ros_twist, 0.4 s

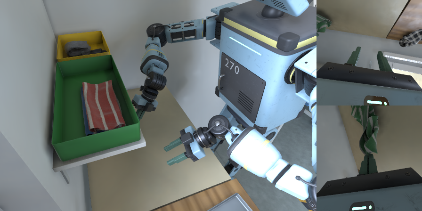R 527 -99 922, 52 14 -84, -83 -15 -54, 2. L 475 157 966, 79 -18 -58, 21 98 -1, 49. Base. Camera 669 521 1553, -29 -71 -65, -93 36 1

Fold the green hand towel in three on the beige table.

right_twist: {linear: {x: -0.053, y: 0.023, z: 0.091}, angular: {x: -0.40, y: -0.15, z: 0.46}}
right_gripper: {position: 0.000}
left_twist: {linear: {x: 0.000, y: 0.000, z: 0.000}, angular: {x: 0.00, y: 0.00, z: 0.00}}
left_gripper: {position: 0.049}
cmd_vel: {linear: {x: 0.000, y: 0.000}, angular: {z: 0.000}}
